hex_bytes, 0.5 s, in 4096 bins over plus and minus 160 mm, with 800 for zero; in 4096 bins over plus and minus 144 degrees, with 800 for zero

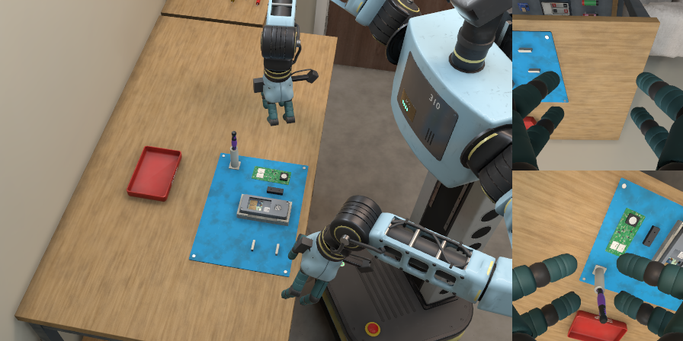R 48 974 927, 0 100 1, 19 1 -98, 28, tips 18 -22 109, 19 22 109, -19 22 109, -19 -22 109. L 81 961 501, -35 94 6, -18 0 -98, 65, tips 19 41 131, 19 -41 131, -19 -41 131, -19 41 131. Base. Camera 1135, 0 79 62, 100 0 0

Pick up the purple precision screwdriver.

48382DB4C8287EF801C6E8007F181480082A81C80082A81C8007E581C80080080080080080068C800800800800800800800800800800800800800800800
